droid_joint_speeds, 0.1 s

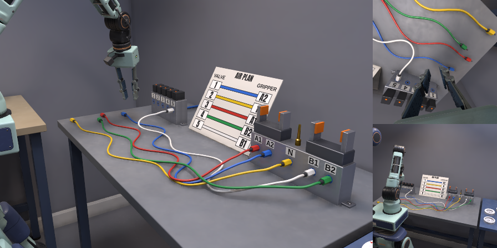R joints -7 32 18 103 -7 32 -17, 538 228 119, 19 18 -97, -69 72 0, 30. Torso joints 393. Base. Camera 19 -992 422, 51 80 -31, 84 -54 0

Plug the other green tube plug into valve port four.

[0.08, -0.06, 0.28, 0.18, -0.04, -0.03, -0.46, 0.79, 0.000, 0.000, 0.000, 0.00]
